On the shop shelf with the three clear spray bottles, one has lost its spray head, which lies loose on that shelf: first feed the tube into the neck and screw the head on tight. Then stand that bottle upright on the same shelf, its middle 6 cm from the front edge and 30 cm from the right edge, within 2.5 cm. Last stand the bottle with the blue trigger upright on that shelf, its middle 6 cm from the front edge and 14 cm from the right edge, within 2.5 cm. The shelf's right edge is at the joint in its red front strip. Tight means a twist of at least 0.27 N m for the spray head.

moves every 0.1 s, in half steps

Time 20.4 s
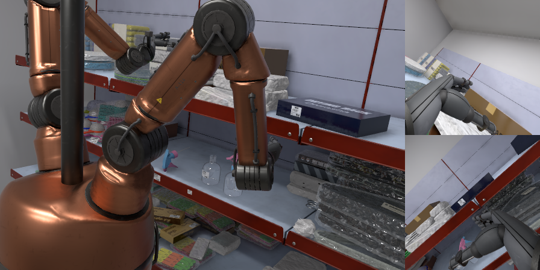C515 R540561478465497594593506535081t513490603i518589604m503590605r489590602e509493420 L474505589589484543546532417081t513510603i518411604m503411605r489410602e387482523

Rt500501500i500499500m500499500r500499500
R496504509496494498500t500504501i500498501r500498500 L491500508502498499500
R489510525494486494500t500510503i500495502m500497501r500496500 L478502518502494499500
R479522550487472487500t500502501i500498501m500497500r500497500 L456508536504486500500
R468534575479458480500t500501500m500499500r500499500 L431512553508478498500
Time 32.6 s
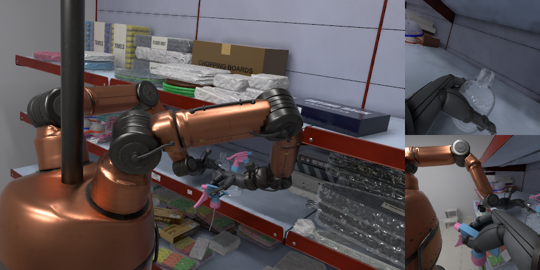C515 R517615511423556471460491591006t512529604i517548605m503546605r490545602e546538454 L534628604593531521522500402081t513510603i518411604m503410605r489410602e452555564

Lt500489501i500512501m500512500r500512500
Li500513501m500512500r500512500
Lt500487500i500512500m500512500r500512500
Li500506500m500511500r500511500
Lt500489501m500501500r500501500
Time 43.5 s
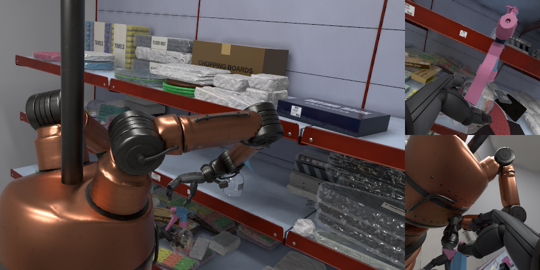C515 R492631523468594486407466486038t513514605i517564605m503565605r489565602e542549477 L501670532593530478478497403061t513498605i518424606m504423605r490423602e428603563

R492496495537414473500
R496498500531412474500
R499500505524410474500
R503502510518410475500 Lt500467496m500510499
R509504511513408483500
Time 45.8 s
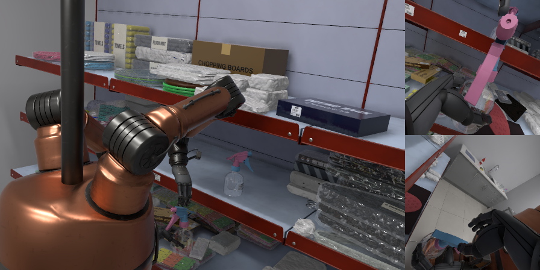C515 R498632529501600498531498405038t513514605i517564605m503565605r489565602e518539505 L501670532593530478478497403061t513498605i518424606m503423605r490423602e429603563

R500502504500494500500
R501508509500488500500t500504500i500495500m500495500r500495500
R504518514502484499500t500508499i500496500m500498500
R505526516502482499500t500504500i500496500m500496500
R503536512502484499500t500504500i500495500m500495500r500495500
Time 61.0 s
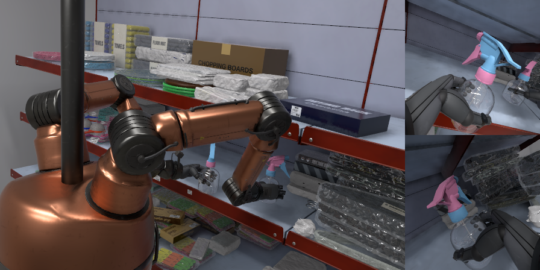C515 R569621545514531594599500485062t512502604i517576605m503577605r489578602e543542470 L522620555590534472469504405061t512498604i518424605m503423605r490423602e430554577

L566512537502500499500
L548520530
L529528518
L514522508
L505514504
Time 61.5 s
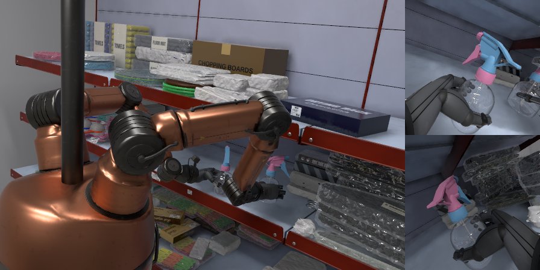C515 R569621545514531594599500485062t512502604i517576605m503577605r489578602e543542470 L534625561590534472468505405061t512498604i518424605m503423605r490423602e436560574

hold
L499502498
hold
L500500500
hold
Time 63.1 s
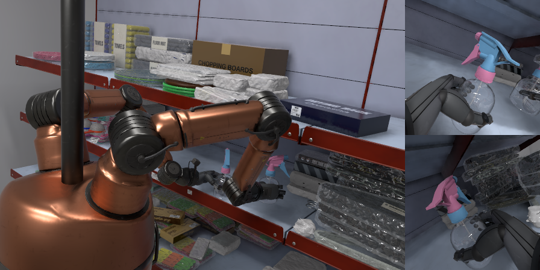C515 R569621545514531594599500485063t511501604i518576605m503577605r490579602e543542470 L534628562590534472469505405062t515498604i517424605m503424605r489424602e437562574

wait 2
Lt498488500i500507500m500503500r500502500
Rt502533496r500495500 Lt501500500i500501500m500501500r500501500
Lt500502500i500498500m500498500r500498500
Lt500504500i500496500m500496500r500496500
Lt499505500i500494500m500494500r500492500
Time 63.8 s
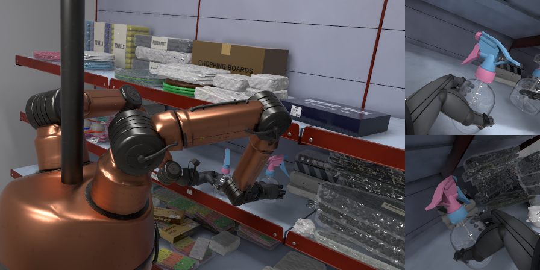C515 R569621545514531594599500485063t511501604i518576605m503577605r489579602e543542470 L534628562590534472469505405068t515502604i517421605m503421605r489421602e437562574

Lt498504500i500495500r500494500
Lt498501500
Rt503533496m501491499r500494501
R497500499 L494496501t499505499i500495499m500493500r500493500
R495500496 L484492505t500506499
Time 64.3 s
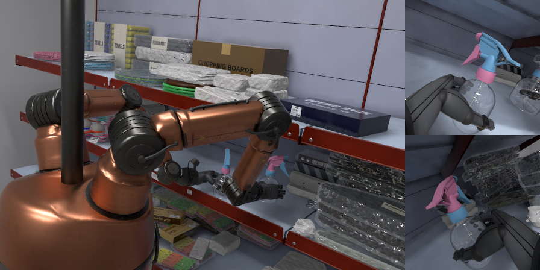C515 R569621545514531594599500485063t512501605i518576605m504577605r489579602e543542470 L534628562590534472469505405076t513505604i518416605m503416605r489415602e436562574

R490502492 L470488508i500495499
R485502486 L459482513
R481506483 L444478515
R480508482 L429474514
R481510483 L419474501
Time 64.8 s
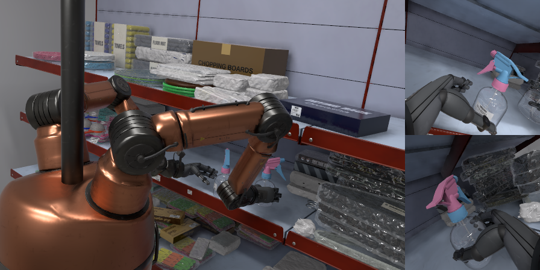C515 R564623541514531594599500485063t512501605i518576605m504577605r489578602e544543469 L519622565590534472469505405081t513510603i518411604m503411605r489410602e426555578

R482512485 L413474480
R486514488 L417476466
R489514490 L426480465
R495510491t503533496i499483500r500495500 L441484472
R498508497 L461488481
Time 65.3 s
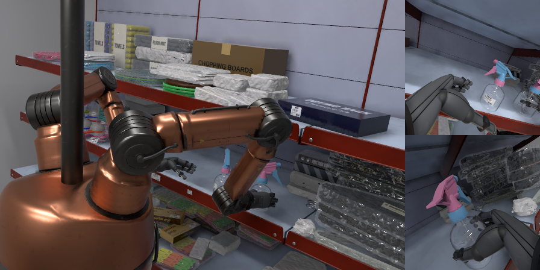C515 R561626538514531594599500485063t513501605i518576606m504577605r489578602e544546469 L499617558590534472469505405081t513510603i518411604m503411605r489410602e412549581

L479494489
R500502500 L492498495
R499500498
hold
hold
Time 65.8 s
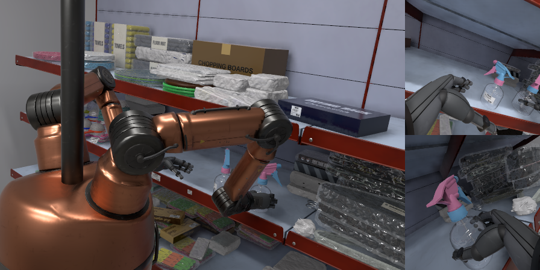C515 R561627538514531594599501485063t514501605i518576606m504577605r489578602e544547469 L497616557590534472469505405081t513510603i518411604m503411605r489410602e411549581

R500502500t500531497i499484500m500492500
R500506500t500529498i499486500m500493500r500496500
R500510500t500527498
R500510500i500487500
R500510500t500529498i500485500
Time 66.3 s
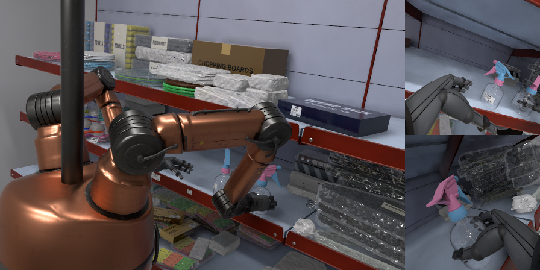C515 R561629538514531594599500485063t514501605i518576606m504577605r489578602e545548470 L497616557590534472469505405081t513510603i518411604m503411605r489410602e411549581

R499512498t500530497m500492500
R499498498
Rt499529497
hold
hold
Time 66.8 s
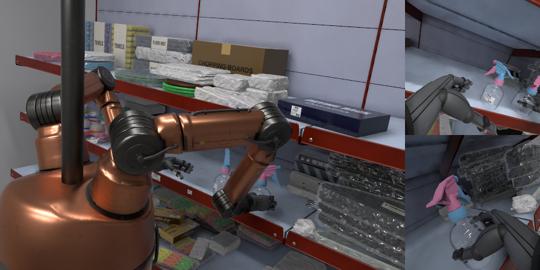C515 R561629538514531594599500485063t513501605i518576606m504577606r489578602e545548470 L497616557590534472469505405081t513510603i518411604m503411605r489410602e411549581

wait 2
Rt500515500i500493500m500496500r500498500
Rt501500500i500500501m500499500r500499500
Rt500498500i500502500m500502500r500502500
Rt500496500i500504500m500504500r500504500
Rt500497500i500504500m500505500
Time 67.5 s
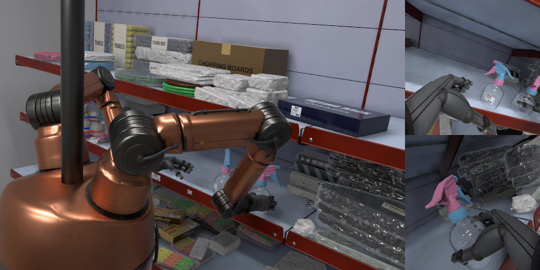C515 R561629538514531594599500485070t513497604i518579606m503579606r489581602e545548470 L497616557590534472469505405081t513510603i518411604m503411605r489410602e411549581

Rr500503500
hold
Ri500501500
R500496493t500494499i500507499m500508500r500508500
R497492483
R496488470i499506498r500506500
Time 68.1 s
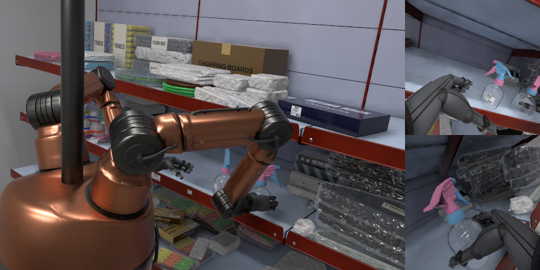C515 R561628536514531594599501485081t513490603i518588605m503589606r489590602e545548469 L497616557590534472469505405081t513510603i518411604m503411605r489410602e411549581

R493484457i499502499
R491480445
R490474429
R490474425t499500500
R493476425
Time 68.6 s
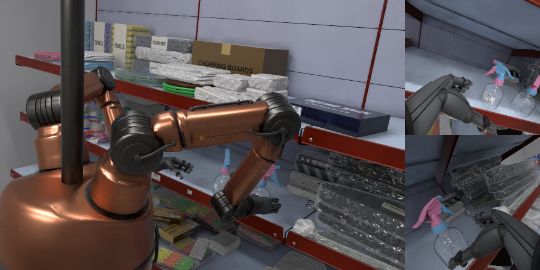C515 R558621518514531594599501485081t513489603i517589604m503590606r489590602e546540458 L497616557590534472469505405081t513510603i518411604m503411605r489410602e411549581

R495478433
R496480442
R496486454
R498490469
R499494482
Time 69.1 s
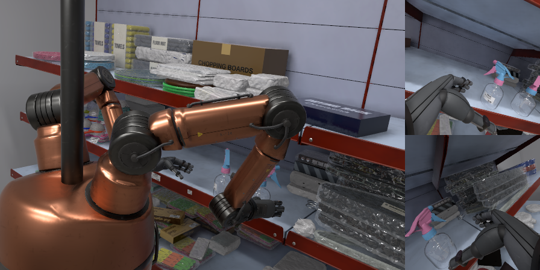C515 R557617505514531594599501485081t512489603i517589604m503590606r489590602e546535449 L497616557590534472469505405081t513510603i518411604m503411605r489410602e411549581

hold
R499498498499500498500
R500498500
R500500500
hold
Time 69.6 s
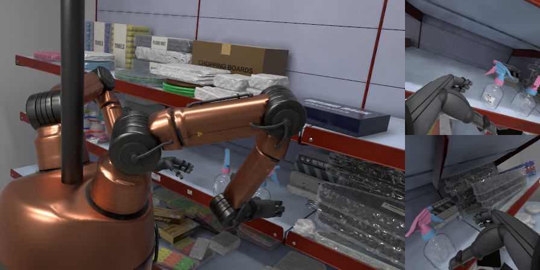C515 R557617505514531594599500485081t512489603i517589604m503590606r489590602e546535448 L497616557590534472469505405081t513510603i518411604m503411605r489410602e411549581

hold
hold
hold
hold
hold
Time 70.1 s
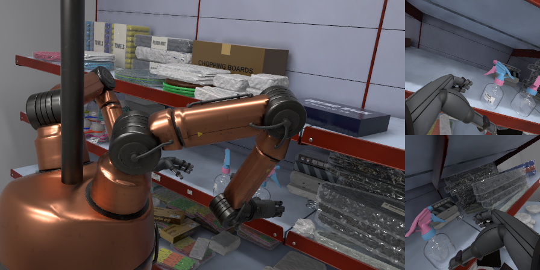C515 R557617505514531594599500485081t512489603i517589604m503590606r489590602e546535448 L497616557590534472469505405081t513510603i518411604m503411605r489410602e411549581

done
